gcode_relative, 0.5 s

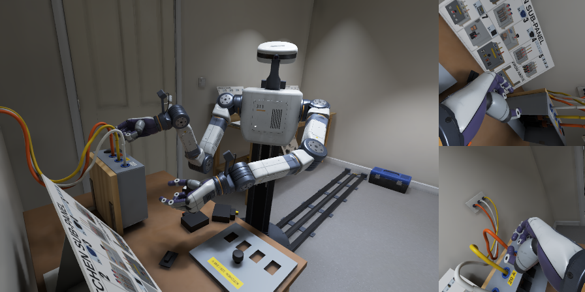R 621 -474 275, 89 -26 -37, -28 -96 0, 5, tips 18 32 106, 18 62 108, 7 43 74, -10 40 66, -22 40 59. L 708 -250 161, -4 -100 -4, -92 2 39, 26, tips 15 -19 125, 15 -75 125, 6 -43 74, -10 -40 66, -22 -39 59. Base. Camera 1222 20 497, -92 -22 -32, -25 97 4

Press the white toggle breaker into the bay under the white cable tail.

T1 G91 G1 X-24.9 Y7.3 Z10.8 A0.0 B0.0 C0.0 S5.5
T1 M100 (little) 0.5 -1.1 1.7
T2 G91 G1 X0.0 Y0.0 Z0.0 A0.0 B0.0 C0.0 S25.8
